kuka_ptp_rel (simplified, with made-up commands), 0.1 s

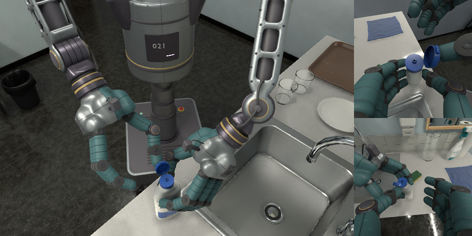R joints 11 42 1 112 130 21 -87, 835 -133 1144, 65 41 -64, 54 -84 0, 72, tips 0 -51 232, 37 49 235, 0 49 235, -37 49 235. L joints 1 65 -3 78 -128 -35 150, 860 -56 1040, 22 -68 -70, -95 -30 0, 39, tips 0 38 231, 37 -27 234, 0 -30 234, -37 -27 234. Torso joints 313. Camera 1245 -93 1782, -67 10 -74, 15 99 0

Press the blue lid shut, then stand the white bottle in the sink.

R: PTP_REL {A1 -0.02, A2 0.15, A3 0.70, A4 -1.09, A5 -0.65, A6 -1.12, A7 0.96}
L: GRIP(24.9)
